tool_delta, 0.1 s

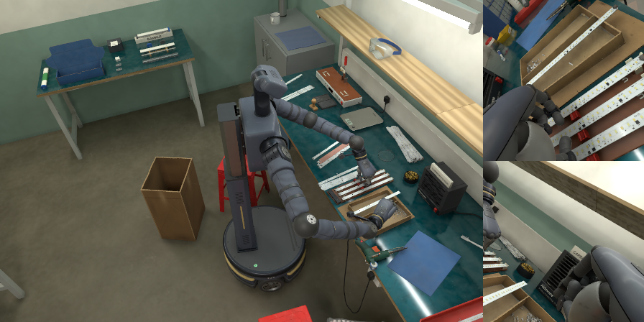R 527 1402 1079, 48 71 52, 47 -71 53, 0, tips 21 44 80, 17 48 124, 6 43 74, -10 41 66, -22 39 60. L 489 1508 1322, 3 100 1, -41 0 91, 8, tips 17 -31 107, 18 -62 108, 6 -45 66, -10 -42 59, -22 -40 53. Base. Camera 2293, -7 70 71, 100 10 0

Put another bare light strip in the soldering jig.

R501500500500500500500t500500500i500500500m500500500r500500500l500500500 L498532476510493484500t500501500i500500500m500501504r500500502l500500503 B500500500
